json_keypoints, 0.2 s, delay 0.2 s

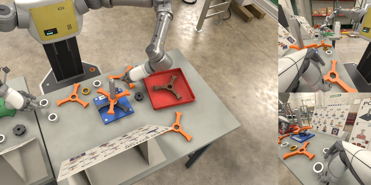R 490 -229 50, -14 53 -84, 97 26 0, 34, tips 13 16 134, 16 86 136, 7 47 80, -11 43 71. L 529 235 58, -54 -10 -84, -17 99 -1, 38, tips 13 -14 134, 16 -88 136, 7 -47 80, -11 -43 71. Base. Camera 1185 -100 997, -47 30 -83, 46 89 6
{"right": {"points": [507.1, -292.5, 150.9, 463.9, -236.3, 50.5, 516.0, -222.1, 50.5], "thumb": [12.9, 15.9, 134.0], "index": [16.3, 85.6, 135.6], "middle": [7.0, 46.7, 80.1], "ring": [-10.5, 43.2, 71.2]}, "left": {"points": [593.3, 246.9, 158.7, 524.0, 263.7, 57.9, 533.7, 206.7, 58.3], "thumb": [12.5, -13.7, 133.8], "index": [15.8, -88.1, 135.5], "middle": [6.9, -47.3, 80.0], "ring": [-10.7, -43.5, 71.1]}, "base": [0.0, 0.0, 0.000]}

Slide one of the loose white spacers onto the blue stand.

{"right": {"points": [502.3, -273.7, 122.2, 459.1, -217.4, 21.8, 511.4, -203.2, 21.8], "thumb": [12.6, 16.1, 134.0], "index": [16.2, 85.0, 135.6], "middle": [7.1, 46.7, 79.6]}, "left": {"points": [593.6, 246.8, 158.4, 524.3, 263.8, 57.7, 534.0, 206.5, 58.1], "thumb": [11.9, -13.9, 133.8], "middle": [6.9, -47.5, 79.5], "ring": [-10.7, -43.3, 70.4]}, "base": [-0.1, 0.1, 0.000]}
